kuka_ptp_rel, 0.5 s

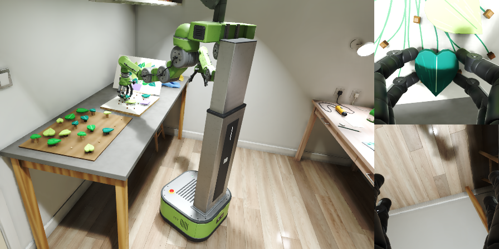R joints 36 -20 88 48 113 156 64, 410 -430 134, 0 1 -100, 97 24 0, 126, tips 18 -74 147, 18 74 147, -18 74 147, -18 -74 147. L joints -7 44 17 37 138 121 69, 668 130 58, 0 0 -100, -24 97 0, 45, tips 19 31 146, 18 -31 147, -18 -31 146, -18 31 146. Torso joints 687. Base. Camera -693 1171 714, 53 -72 -45, -77 -63 10

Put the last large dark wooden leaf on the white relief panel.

L: PTP_REL {A1 -0.02, A2 -0.23, A3 -1.08, A4 0.37, A5 0.89, A6 -2.01, A7 1.16}
L: GRIP(30.7)
